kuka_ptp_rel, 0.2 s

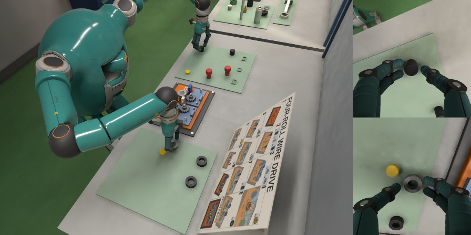R joints 94 67 -66 104 91 -90 -43, 498 -206 29, 0 1 -100, -21 98 1, 41, tips 0 -30 145, 12 28 146, -12 29 147. L joints 86 109 -74 120 -80 74 98, 383 422 29, 0 1 -100, 40 92 0, 32, tips 0 25 146, 12 -24 147, -12 -24 146. Torso joints 422. Base. Camera 768 -661 786, -31 57 -76, 91 41 -6

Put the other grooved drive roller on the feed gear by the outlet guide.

R: PTP_REL {A1 -0.07, A2 -0.11, A3 -1.75, A4 -0.07, A5 -0.53, A6 1.71, A7 0.00}
R: GRIP(41.1)
L: GRIP(32.0)
